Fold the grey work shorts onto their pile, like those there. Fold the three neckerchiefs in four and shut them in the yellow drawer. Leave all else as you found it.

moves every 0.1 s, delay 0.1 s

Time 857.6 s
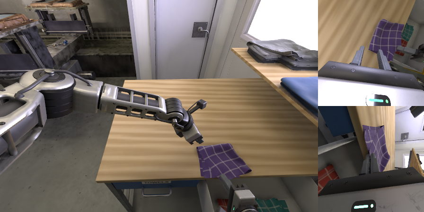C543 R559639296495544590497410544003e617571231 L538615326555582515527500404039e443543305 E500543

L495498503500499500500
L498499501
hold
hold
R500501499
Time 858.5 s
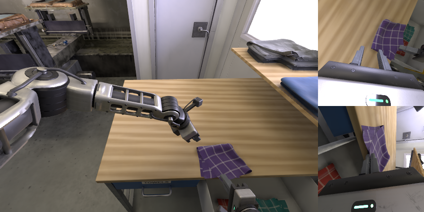C544 R559638296496547588498412547002e618569231 L536614327555582516528500404039e440542305 E500543

R500483506496501499500
R499483507495502499500
R498483508495502500500
R497484509495503500500
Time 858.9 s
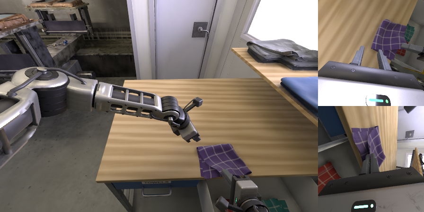C544 R559631298498552585498415552002e620565233 L536614327555582516528500404039e440542305 E500543

R497485509495503500500
R496485510495503500500
R496485510495503500500
R495486511495503500500
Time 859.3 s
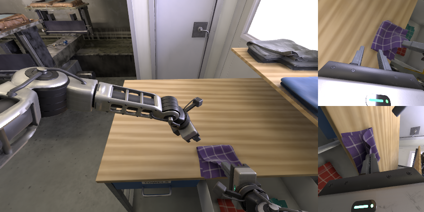C544 R558624302501558581501419558002e620564235 L536614327555582516528500404039e440542305 E500543

R495487511495503500500
R496488510495503500500
R496490508496503501500
R497493507497502500500
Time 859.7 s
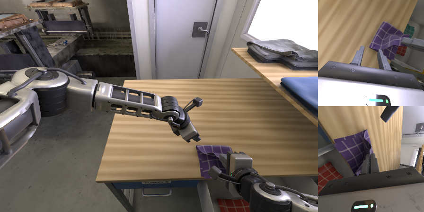C544 R556618306505564576503423564002e619566240 L536614327555582516528500404039e440542305 E500543

R497495505498502500500
hold
hold
R500499500
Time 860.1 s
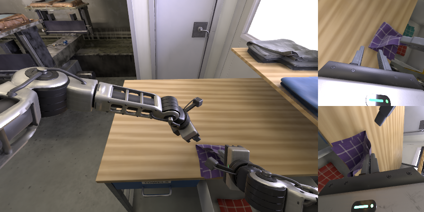C544 R555616309507567574505426567002e618567242 L536614327555582516528500404039e440542305 E500543

hold
hold
hold
R499503500
R496507500501501500500
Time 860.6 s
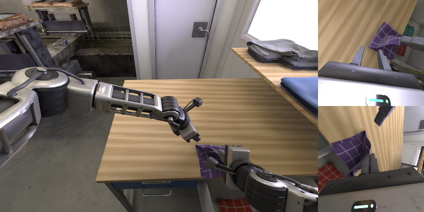C544 R555616309507567574505425566002e618567242 L536614327555582516528500404039e440542305 E500543

R494510499503501500500e492511501
R493512498504502500500e491513501
R492513497504502500500
R492514496504502499500
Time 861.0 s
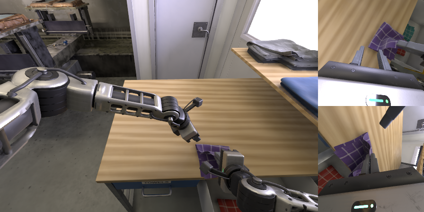C544 R552621308509563577507422562002e614573242 L536614327555582516528500404039e440542305 E500543

R492513496505502499500
R492513495505502499500
R493513494505502500500
R494513494505501500500
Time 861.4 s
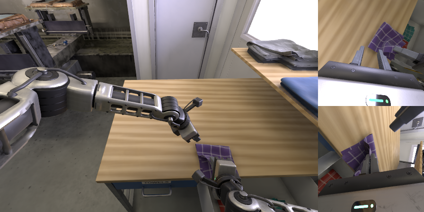C544 R549627306512557581508418556002e609580240 L536614327555582516528500404039e440542305 E500543

R495510495504501499500
R496507496503501499500
R498504498
hold
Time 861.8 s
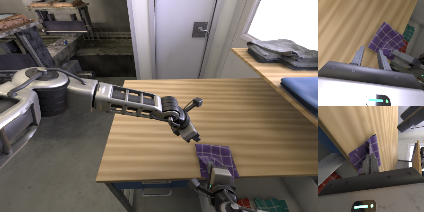C544 R547630304513553584508415552002e607583239 L536614327555582516528500404039e440542305 E500543

hold
hold
R502496501499499500500
R505492503498497500500
R508488504497495501500
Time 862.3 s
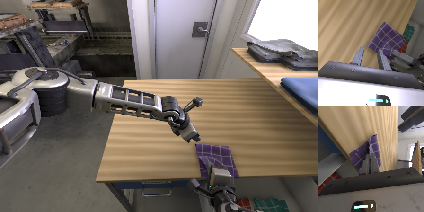C544 R547630304513553584507415553002e607582239 L536614327555582516528500404039e440542305 E500543

R510486504496493501500
R511485504495492500500
R513487504495492500500
R514488504496492500500
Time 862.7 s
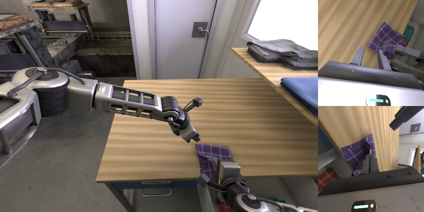C544 R551624306505558581503419558002e615573240 L536614327555582516528500404039e440542305 E500543

R515490503497491500500
R516491503497491500500
R517493502497491500500
R515495502498492500500
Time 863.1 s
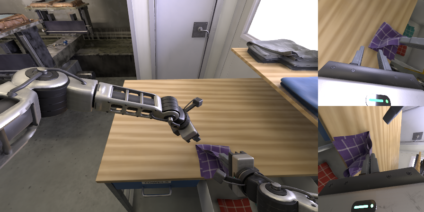C544 R557620307494563578495422562002e622559238 L536614327555582516528500404039e440542305 E500543

R511497501499494500500
R506499501
hold
R500500500
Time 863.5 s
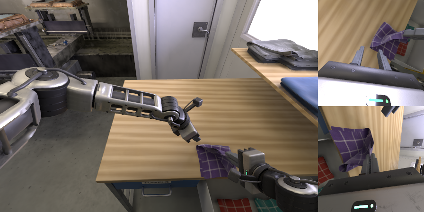C544 R562618308488564576490423563002e625549236 L536614327555582516528500404039e440542305 E500543

hold
hold
hold
hold
hold
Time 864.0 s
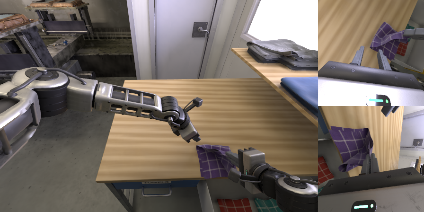C544 R562618308488564576490423563002e625549236 L536614327555582516528500404039e440542305 E500543

Re500498503
hold
R499500500500501500500
R496502499500503500500
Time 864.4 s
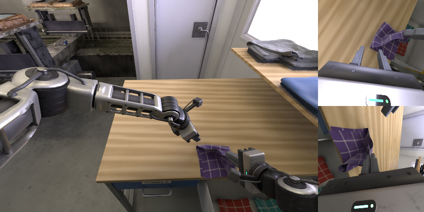C544 R562618308488564576490423563002e626549237 L536614327555582516528500404039e440542305 E500543

R492503500501505500500
R488505500502508500500e491524511
R486508500502510500500
R484510500503512500500
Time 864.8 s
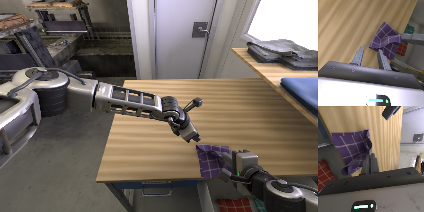C544 R558620308495562578496422562002e623555239 L536614327555582516528500404039e440543305 E500543

R484513498504512500500
R484514496505511500500
R485515495506509499500
R486516493506508499500
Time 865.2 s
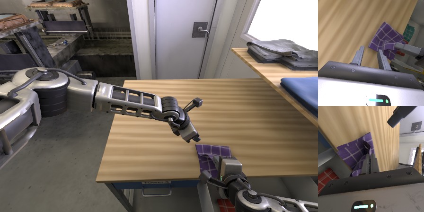C544 R551625307508557581506418557002e615571243 L536614327555582516528500404039e440543305 E500543

R488516491506508499500
R490517490506507499500
R491516489505506499500
R493514489504506499500
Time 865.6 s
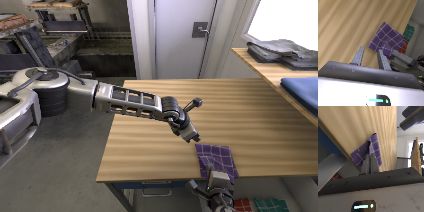C544 R547633303518550585510413549002e605584242 L536614327555582516528500404039e440543305 E500543

R495512491503505500500
R497510493503503500500
R498506495
hold
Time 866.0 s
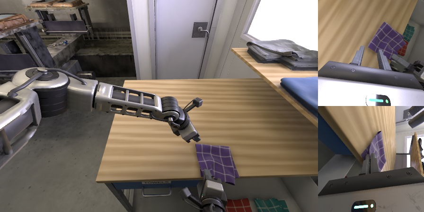C544 R545637300524545586512411544002e599590239 L536614327555582516528500404039e440543305 E500543

R500500500500501500500
R500500500
R500500500500500500500
hold
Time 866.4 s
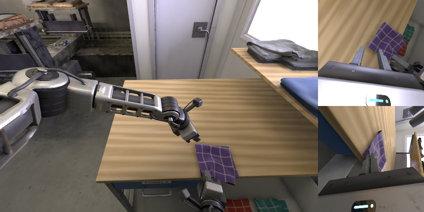C544 R544637299525545586512411544002e598590239 L536614327555582516528500404039e440543305 E500543

hold
L504504498500502501500
L508510495500504502500
L512516492499507503500
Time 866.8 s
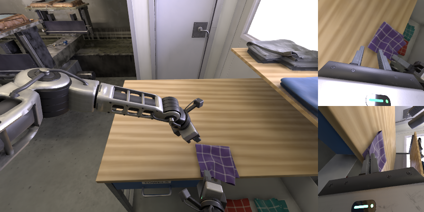C544 R545637299524545586512411544002e599590239 L537615327554583515526500404039e440543305 E500543

L513519491499509503500
L514522490499510503500
L514523490500509504500
L514523490500509504500
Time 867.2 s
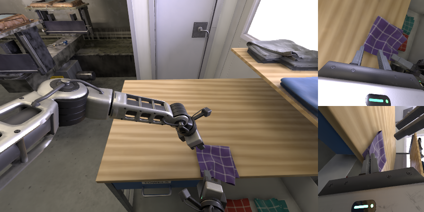C544 R545637299524545586512411544002e599590239 L542624323552585507514500401039e448548303 E500543

L513523490499508503500
L512523491499507503500
L510523492500507503500
L506520495
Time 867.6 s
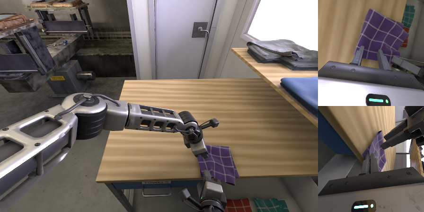C544 R545637299524545586512411544002e599590239 L548634318548588500502499400039e457555300 E500543

L501515498500502501500
L499508500
hold
hold
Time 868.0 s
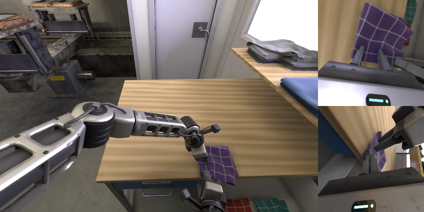C543 R545637299524545586512411544002e599590239 L549639318547588499499500400039e461560297 E500543

hold
R500499501500500500510
R501497501500500500514
R501496502
R501499501 L500502500
hold
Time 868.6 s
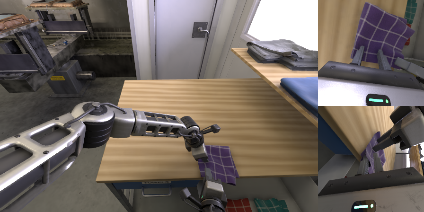C543 R545636300524545586512411543016e599590239 L549639318547588499499500400039e461560298 E500543

R500499501
hold
hold
R499500498500500500505
R499499497
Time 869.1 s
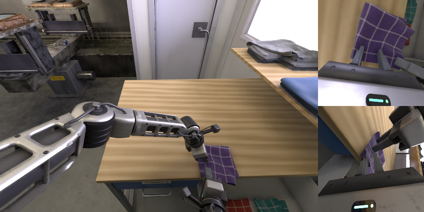C543 R545636300524545586512411544016e599590239 L549639318547588499499500400039e461560297 E500543

hold
hold
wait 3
R500500500499498500531
R500500500498495501514
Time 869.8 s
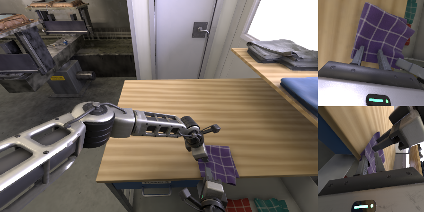C543 R544636299524545586512411544021e599590239 L549639318547588499499500400039e461560297 E500543

R500504498495491501500
R501503499495489501494
R502502496494486500500
R502498494495484500506
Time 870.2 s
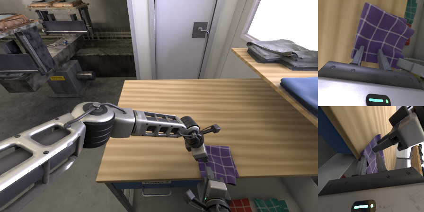C543 R545635299514549586508413548027e604586239 L549639318547588499499500400039e461560297 E500543

R503497485496484501500e524472499
R505497478497485501515
R510498475499490500500
R515499475501496500506
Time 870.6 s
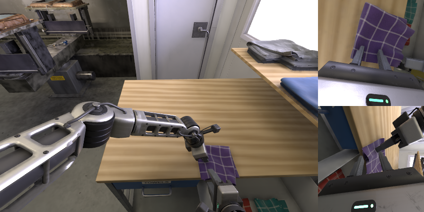C543 R546634293494554584497416554045e614574238 L549639318547588499499500400039e461560298 E500543

R520504480503501500500
R525509487504505500505
R528513493504508500500
R528513498504510500500
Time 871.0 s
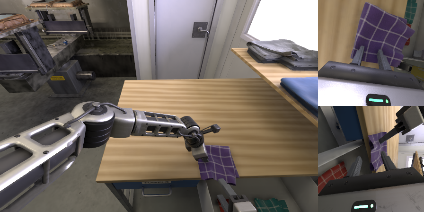C543 R554636285494551586496414551056e618569233 L549639318547588499499500400039e461560298 E500543

R524510503503511500500
R520507505502512500504
R515505506502510500500
R509503505502507500500
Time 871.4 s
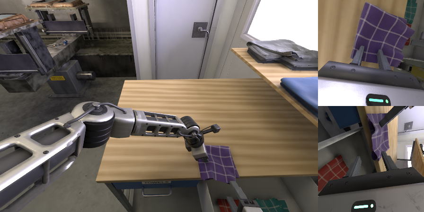C543 R564640285508547588504412547060e617570232 L549639318547588499499500400039e461560298 E500543

R505502503501504500500
R502501501
hold
hold
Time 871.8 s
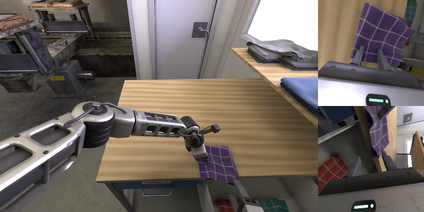C543 R567641286514545588507411545060e616572232 L549639318547588499499500400039e461560298 E500543

hold
R500500503
R501499507500501500496
R502499511500502500500
R502499513500502500496
R502500515500502500500
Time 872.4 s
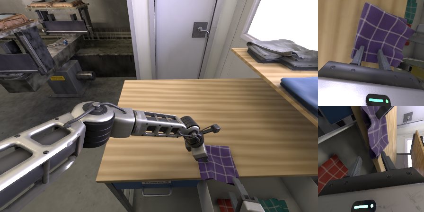C543 R567640289515545588508411545056e616572232 L549639318547588499499500400039e461560298 E500543

R502500514500501500472e500500508
R502498509
R501497503499500500475
R499499497
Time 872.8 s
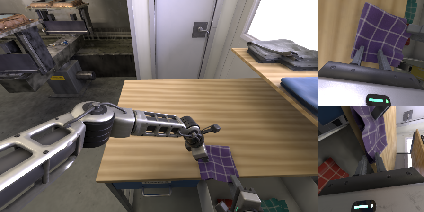C544 R568640294516545588508411544024e616572235 L549639317547588499499500400039e461560298 E500543

R499501495
hold
hold
hold
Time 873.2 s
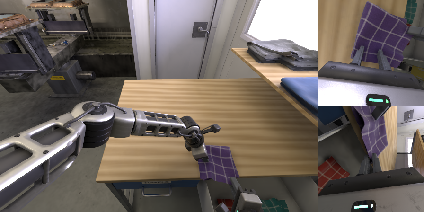C543 R568640293516546587509411545010e616572234 L549639318547588499499500400039e461560298 E500543

hold
R500497500
R501494501500499500500
R502491502500497500500
R502490503501496500500
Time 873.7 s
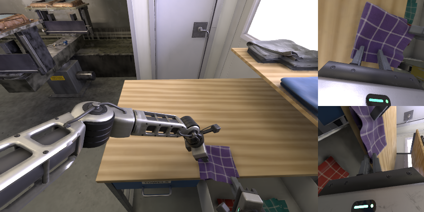C543 R568638293515546587508411545010e617571234 L549639318547588499499500400039e461560298 E500543

R503491504501495500500
R504493505500493500500
R505495506500491500500
R505497507500491500500
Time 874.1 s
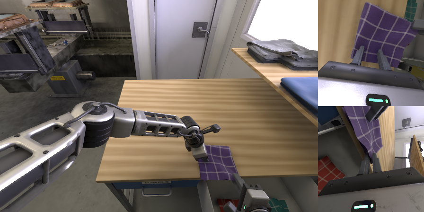C543 R570634295506545589503411545010e621563234 L549639318547588499499500400039e461560298 E500543

R506499507500492500500
R505499506500494500500
hold
hold
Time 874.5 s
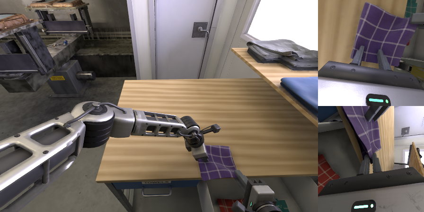C543 R572634297498545589499411545010e623559234 L549639318547588499499500400039e461560298 E500543

hold
R500497503499499500500
R499495505
R500493508498498500500
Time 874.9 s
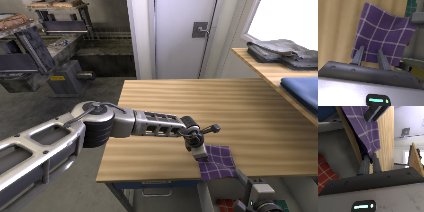C543 R572633298498546589499411546010e623558234 L549639318547588499499500400039e461560298 E500543

R500493508498497500500
R500494507498496500500
R500496506498497500500
R501499504499496500500
